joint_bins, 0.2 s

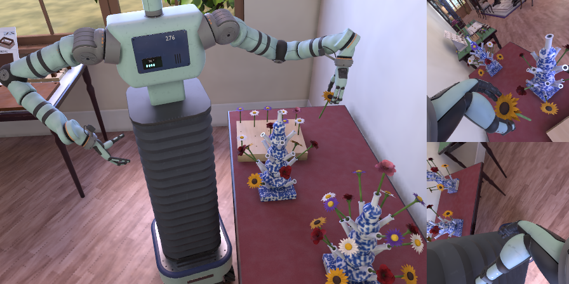R joints -28 75 -30 129 -95 39 -133, 122 -202 1001, -33 92 -22, 54 -1 -84, 81, tips 13 -10 103, 18 89 104, 3 90 105. L joints -17 54 46 93 119 -127 12, 212 601 1113, -31 -8 -95, -93 23 28, 51, tips 13 -8 105, 20 -71 106, 6 -71 105. Torso joints 442. Base. Camera 1205 -102 1781, -78 18 -60, 27 96 -6

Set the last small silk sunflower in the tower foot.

128 129 129 129 128 128 129 255 128 128 128 128 128 128 128 128 128 146 148 98 126 127 136 166 114 128 128 128 128 128 128 128 128 128 127 128 128 128
